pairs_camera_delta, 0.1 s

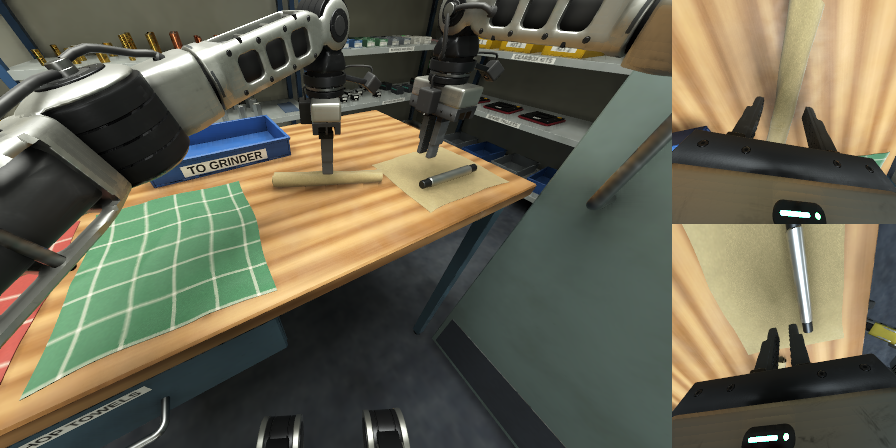R 190 -155 464, 0 73 68, 46 61 -65, 15. L -18 -132 462, 0 73 68, 6 68 -73, 55. Base. Head -3 43. Camera 1120, 0 -73 -68

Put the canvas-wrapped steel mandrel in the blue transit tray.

R: position x=+0 y=+0 z=+0 | L: position x=+0 y=+1 z=+1 rotation rx=+0.0 ry=-0.7 rz=-0.7 | base forward=+0 left=+0 turn_left=+0.0 | head pan=+0.2 tilt=+0.0
